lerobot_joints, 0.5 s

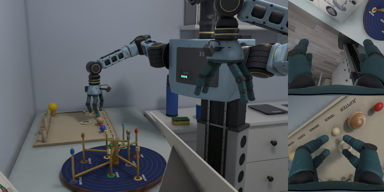R joints 73 128 -96 113 92 -68 -46, 195 -574 76, 0 0 -100, 86 50 0, 29, tips 19 -23 131, 19 22 131, -19 23 131, -19 -23 131. L joints 114 68 -85 120 -68 108 -35, 371 262 307, 0 0 -100, 0 -100 0, 112, tips 19 66 131, 19 -66 131, -19 -66 131, -19 66 131. Torso joints 721. Base. Camera 1007 615 448, -69 -70 -21, -71 70 0
{"right_j1.pos": 73.1, "right_j2.pos": 128.0, "right_j3.pos": -95.9, "right_j4.pos": 113.2, "right_j5.pos": 92.3, "right_j6.pos": -68.2, "right_j7.pos": -45.9, "right_grip.pos": 26, "right_thumb_x.pos": 18.7, "right_thumb_y.pos": -22.8, "right_thumb_z.pos": 131.0, "right_index_x.pos": 18.6, "right_index_y.pos": 22.3, "right_index_z.pos": 131.1, "right_middle_x.pos": -18.6, "right_middle_y.pos": 22.5, "right_middle_z.pos": 131.1, "right_ring_x.pos": -18.6, "right_ring_y.pos": -22.8, "right_ring_z.pos": 130.9, "left_j1.pos": 113.6, "left_j2.pos": 68.5, "left_j3.pos": -85.3, "left_j4.pos": 119.6, "left_j5.pos": -68.4, "left_j6.pos": 108.5, "left_j7.pos": -34.9, "left_grip.pos": 100, "left_thumb_x.pos": 18.6, "left_thumb_y.pos": 66.1, "left_thumb_z.pos": 131.0, "left_index_x.pos": 18.6, "left_index_y.pos": -66.1, "left_index_z.pos": 131.1, "left_middle_x.pos": -18.6, "left_middle_y.pos": -66.1, "left_middle_z.pos": 131.1, "left_ring_x.pos": -18.6, "left_ring_y.pos": 66.1, "left_ring_z.pos": 131.0, "t1.pos": 720.7, "forward.pos": 0.0, "left.pos": 0.0, "turn_left.pos": 0.0}

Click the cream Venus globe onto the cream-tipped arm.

{"right_j1.pos": 72.3, "right_j2.pos": 123.8, "right_j3.pos": -102.7, "right_j4.pos": 110.3, "right_j5.pos": 90.1, "right_j6.pos": -60.9, "right_j7.pos": -44.8, "right_grip.pos": 26, "right_thumb_x.pos": 18.8, "right_thumb_y.pos": -23.1, "right_thumb_z.pos": 131.3, "right_index_x.pos": 18.6, "right_index_y.pos": 22.4, "right_index_z.pos": 131.0, "right_middle_x.pos": -18.6, "right_middle_y.pos": 22.6, "right_middle_z.pos": 131.0, "right_ring_x.pos": -18.6, "right_ring_y.pos": -22.5, "right_ring_z.pos": 131.0, "left_j1.pos": 113.6, "left_j2.pos": 68.5, "left_j3.pos": -85.3, "left_j4.pos": 119.7, "left_j5.pos": -68.5, "left_j6.pos": 108.5, "left_j7.pos": -35.0, "left_grip.pos": 100, "left_thumb_x.pos": 18.6, "left_thumb_y.pos": 66.1, "left_thumb_z.pos": 131.0, "left_index_x.pos": 18.6, "left_index_y.pos": -66.1, "left_index_z.pos": 131.1, "left_middle_x.pos": -18.6, "left_middle_y.pos": -66.1, "left_middle_z.pos": 131.1, "left_ring_x.pos": -18.6, "left_ring_y.pos": 66.1, "left_ring_z.pos": 131.0, "t1.pos": 720.7, "forward.pos": -0.1, "left.pos": 0.1, "turn_left.pos": 0.0}
